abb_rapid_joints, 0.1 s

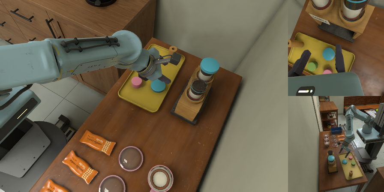R joints -13 56 51 89 -114 44 -110, 596 455 130, 58 37 -72, 56 -83 2, 69. Torso joints 500. Camera 705 91 661, -23 44 -87, 86 51 3
MoveAbsJ [-12.9,56.3,50.7,89.5,-113.8,44.0,-110.1], vmax, fine, tool0;
g_MoveTo 68.5;
Set_torso [499.8];

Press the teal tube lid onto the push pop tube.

MoveAbsJ [-13.9,58.9,48.6,93.4,-124.1,42.8,-99.9], vmax, fine, tool0;
